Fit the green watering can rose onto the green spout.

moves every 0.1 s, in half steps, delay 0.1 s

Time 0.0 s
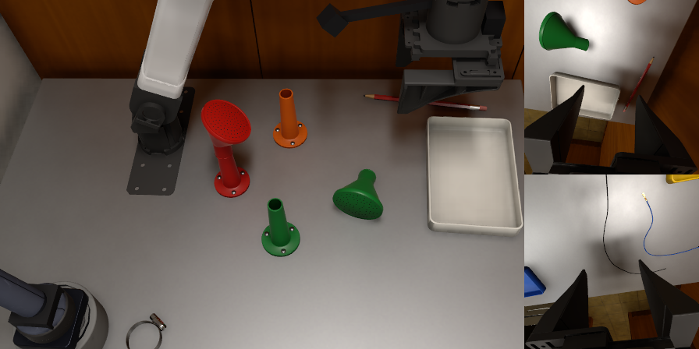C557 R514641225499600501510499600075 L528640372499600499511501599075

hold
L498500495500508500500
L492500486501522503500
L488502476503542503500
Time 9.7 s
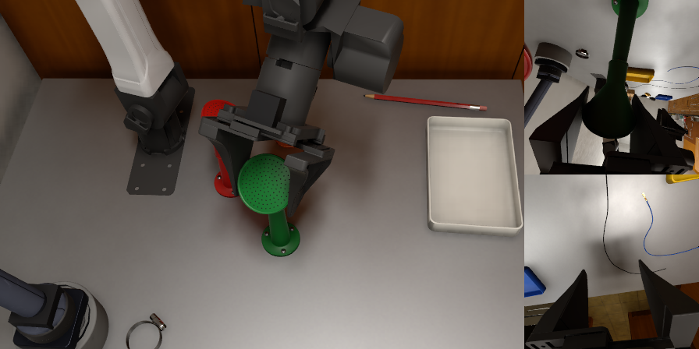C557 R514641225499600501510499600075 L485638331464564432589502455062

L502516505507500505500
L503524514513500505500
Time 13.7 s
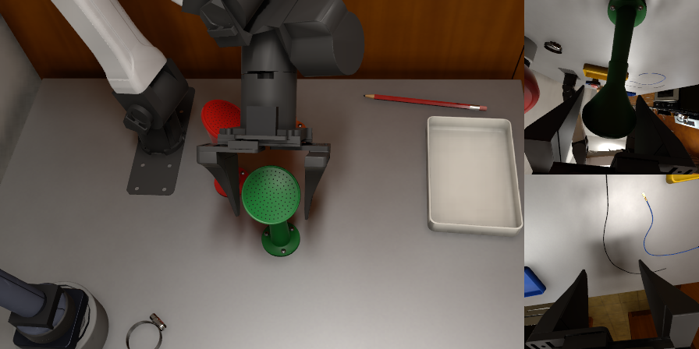C557 R514641225499600501510499600075 L487643330492564423599499489075

L505450547
L511422566
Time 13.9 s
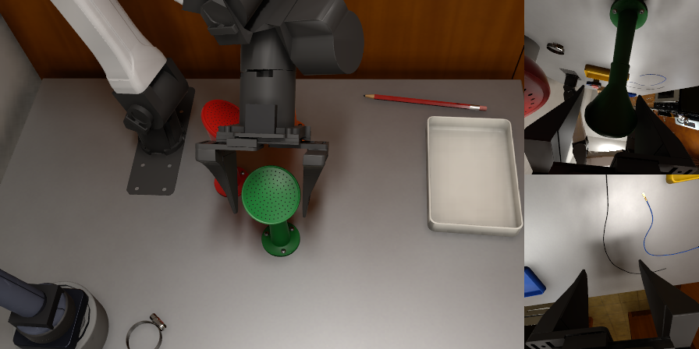C557 R514641225499600501510499600075 L487642332491564424599500489075

L512412569
L506422558
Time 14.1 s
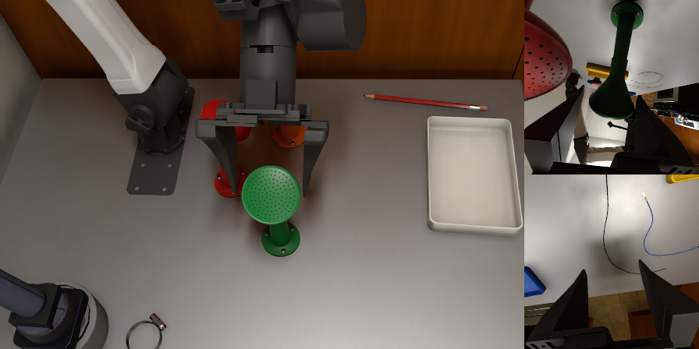C557 R514641225499600501510499600075 L488637337492564424599500489075

L502450535
L500472517
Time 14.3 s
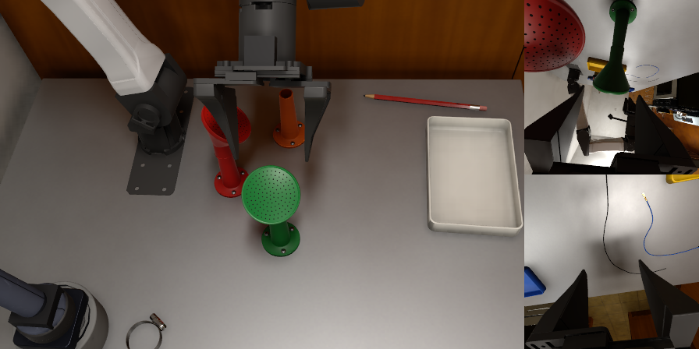C557 R514641225499600501510499600075 L489631342492564424599499489075

hold
hold
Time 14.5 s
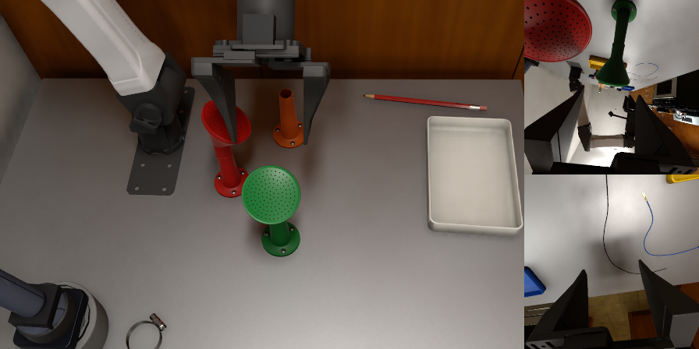C557 R514641225499600501510499600075 L488627345492564424599499489075

hold
hold
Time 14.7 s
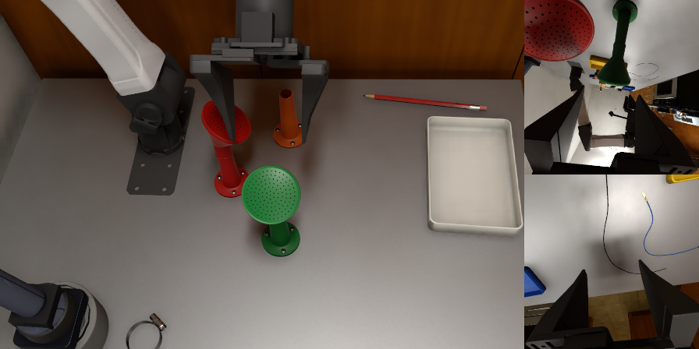C557 R514641225499600501510499600075 L488627345491564424599500489075

hold
hold
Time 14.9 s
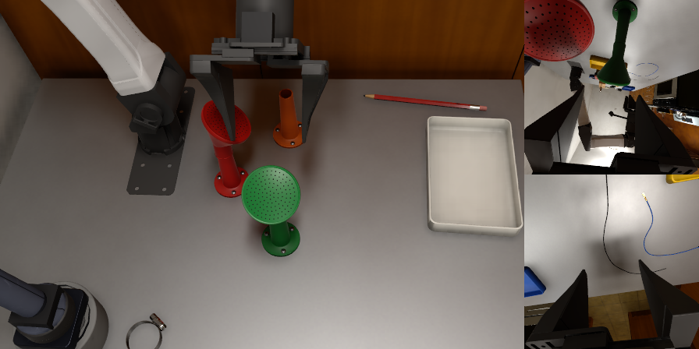C557 R514641225499600501510499600075 L488627345491564424599500489075

hold
hold
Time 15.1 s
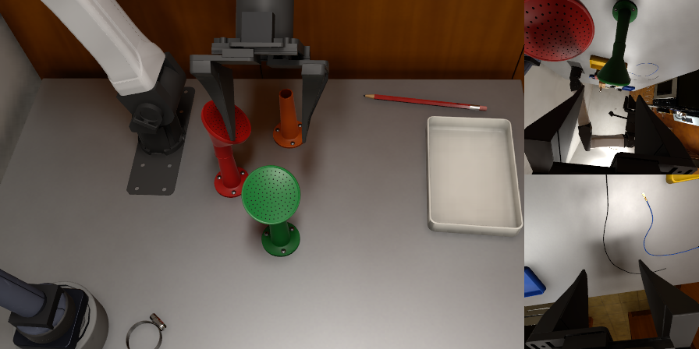C557 R514641225499600501510499600075 L488627345491564424599500489075

hold
hold
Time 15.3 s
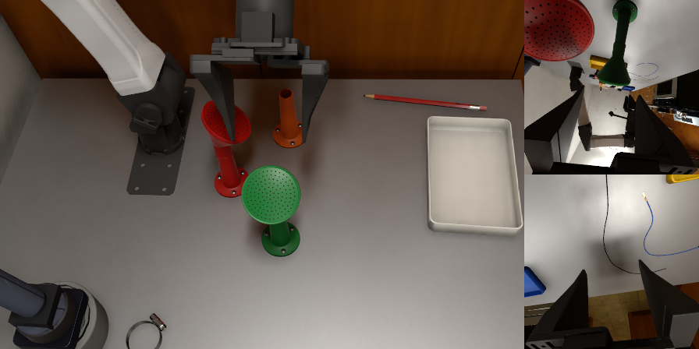C557 R514641225499600501510499600075 L488627345491564424599500489075

done
